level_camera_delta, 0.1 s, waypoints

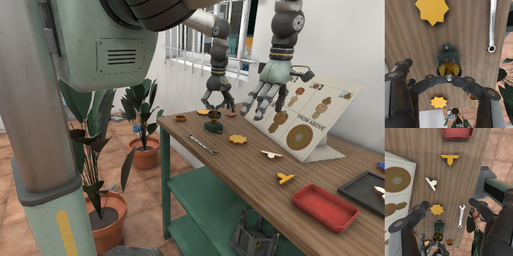R 237 206 597, 0 100 1, -76 0 -65, 80, tips 0 -50 145, 23 102 129, 0 48 147, -23 102 129. L 109 303 875, 0 100 0, -95 0 -31, 7, tips 0 14 129, 23 -77 145, 0 -11 130, -23 -77 145. Base. Camera 401, 1 41 91, 100 -4 0

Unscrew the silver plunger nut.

R500500500500501500499t500501500i500500500m500500500r500500500 L499502500499536500504t500502500i500499499m500498500r500500500 B500500500
